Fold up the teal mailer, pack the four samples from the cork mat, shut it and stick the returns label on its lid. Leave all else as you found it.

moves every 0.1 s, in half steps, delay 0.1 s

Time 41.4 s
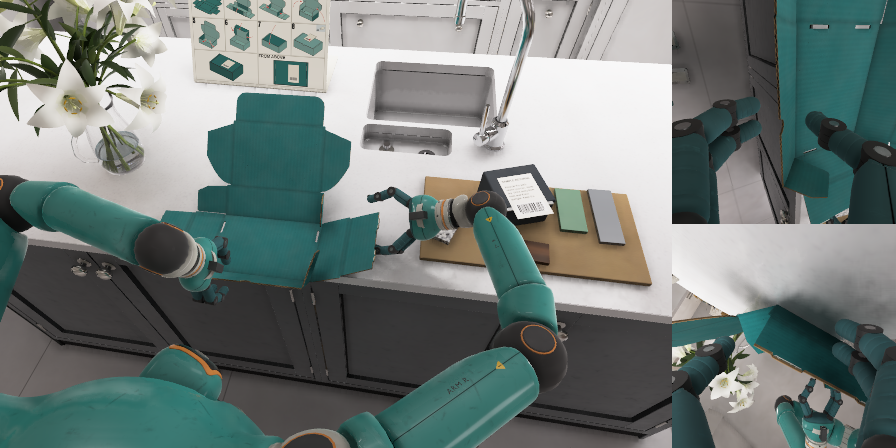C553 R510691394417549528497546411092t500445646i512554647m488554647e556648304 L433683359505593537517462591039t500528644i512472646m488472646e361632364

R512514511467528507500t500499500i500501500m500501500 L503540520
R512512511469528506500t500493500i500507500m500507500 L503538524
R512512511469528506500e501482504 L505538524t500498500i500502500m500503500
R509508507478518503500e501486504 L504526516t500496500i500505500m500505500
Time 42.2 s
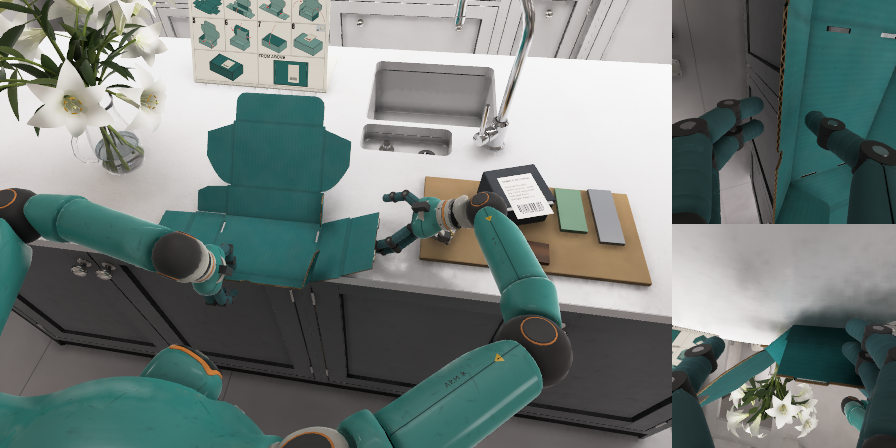C553 R514694397423554534470516406107t500437646i512561647m488561647e556645305 L434693364506593537514463592034t500526645i512475646m488475647e360639364

R500502500 Lt500496500i500505500m500505500
Lt500496500i500505500m500505500
Lt500496500i500505500m500505500
Lt500496500i500505500m500505500
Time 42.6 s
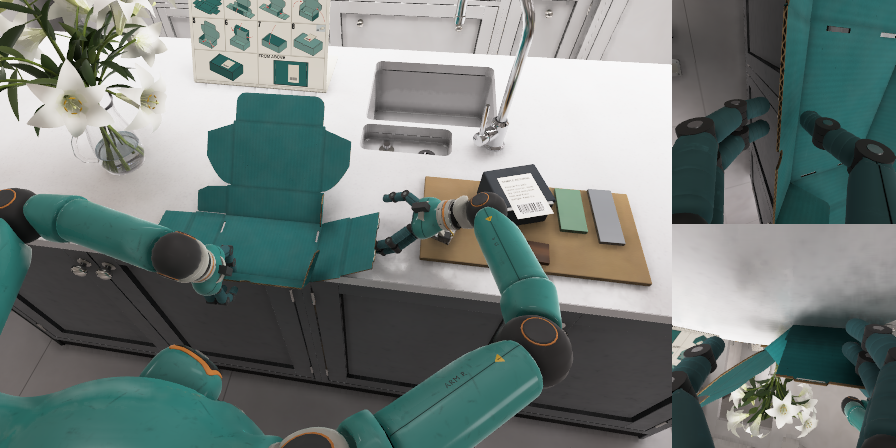C553 R514695397423554534470515406107t500437646i512562647m488561647e556645305 L434693364506593537514463592024t500522645i512481646m488481647e360639364

Lt500496500i500505500m500505500
Lt500496500i500505500m500505500
Lt500496500i500505500m500505500
Lt500496500i500505500m500505500
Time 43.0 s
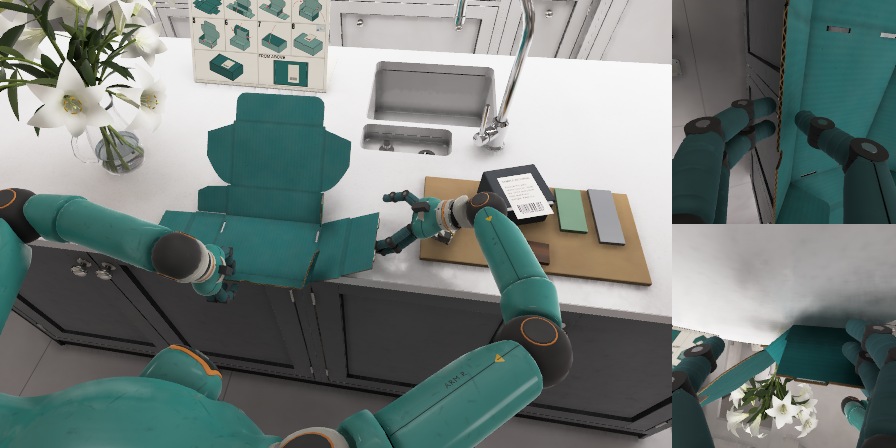C553 R514695397423554534470515406107t500437646i512562647m488561647e556645305 L434693364506593537514463592014t500517645i512486646m488486647e360639364

Lt500496500i500505500m500505500
Lt500496500i500505500m500505500
Lt500496501i500505500m500505500
Lt500496501i500505500m500505500
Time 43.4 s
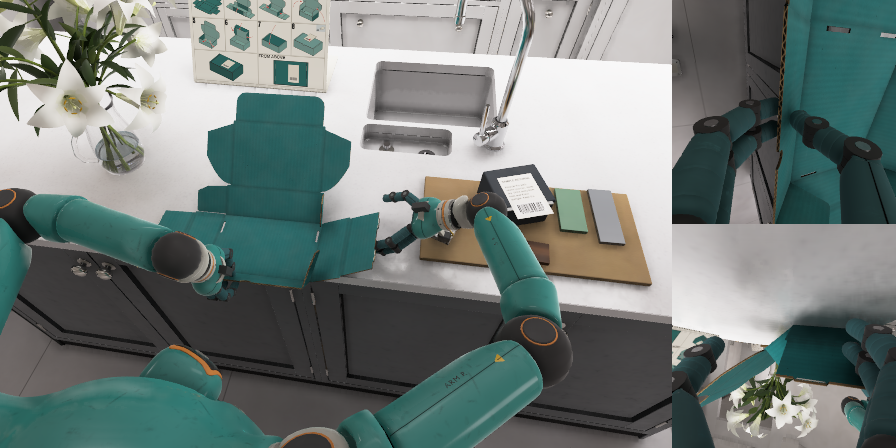C553 R514695397423554534470515406107t500437646i512562647m488561647e556645305 L434693364506593537514463592004t500513645i512492647m488492647e360639364

L500500500498500500500t500496500
R500500498 L501498506488500504500t500490495i500508496m500508496
R497500496498502500500 L502496514476500505500t500478487i500517491m500518490
R497500496 L503494520469500506500t500468478i500525484m500526484
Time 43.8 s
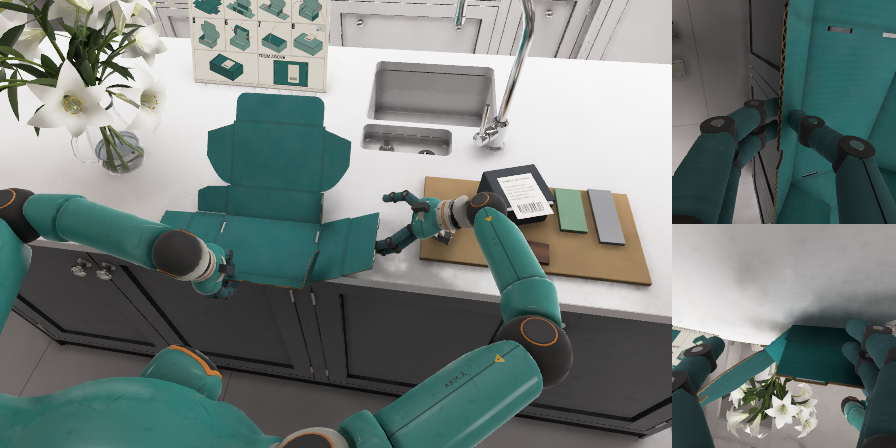C553 R514695396423554534470515406107t500437646i512562647m488561647e556645304 L434693365504595531515469594000t500510646i512494647m488494647e359638364

R499498494496502501500 L503494520466502505500
R499498494496502501500 L502494518466502505500i500526485m500527484
R499498494498502500500 L502496518467500507500
R499500494498502500500 L502496518467500507500
